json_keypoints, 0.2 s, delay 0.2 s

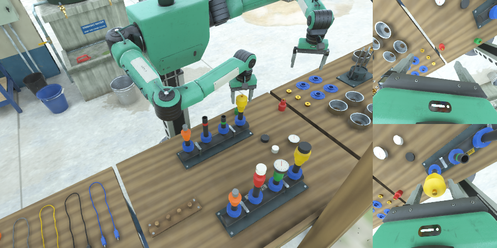R 429 148 226, 2 -1 -100, -41 -91 0, 68. L 491 455 320, 0 0 -100, -73 -69 0, 108. Base. Camera 1093 -414 983, -64 26 -72, 48 87 -11
{"right": {"points": [426.1, 149.3, 346.1, 446.7, 187.6, 226.0, 410.6, 107.8, 226.3]}, "left": {"points": [491.0, 455.2, 439.5, 444.6, 411.0, 319.5, 537.8, 499.2, 319.6]}, "base": [0.0, 0.0, 0.000]}

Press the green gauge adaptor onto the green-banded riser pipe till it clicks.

{"right": {"points": [426.5, 150.0, 369.1, 447.1, 188.3, 249.0, 411.0, 108.6, 249.3]}, "left": {"points": [479.9, 441.1, 426.2, 436.7, 400.1, 306.1, 523.4, 482.1, 306.2]}, "base": [0.1, 0.0, 0.000]}
